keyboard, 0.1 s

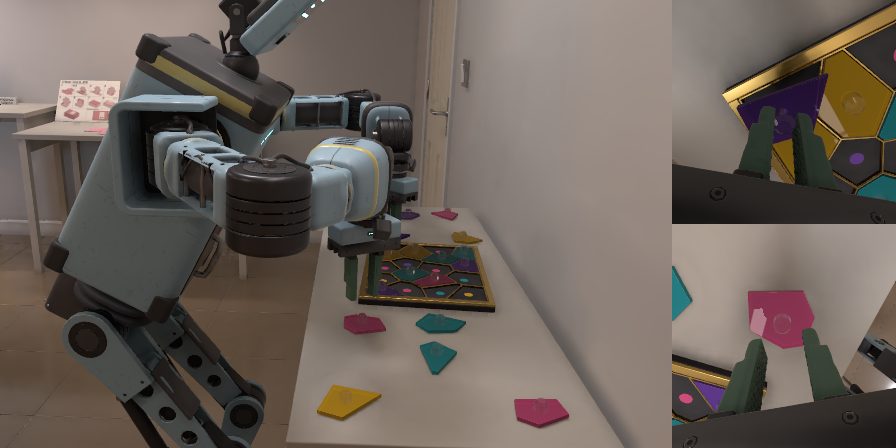R 51 408 971, -1 100 1, -88 0 -47, 31. L 127 415 1337, 0 100 0, 69 0 -73, 16. Base. Camera 472, 1 29 96, 100 -2 0

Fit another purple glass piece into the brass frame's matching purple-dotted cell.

R> f2 s1 L> f1 q1 x16
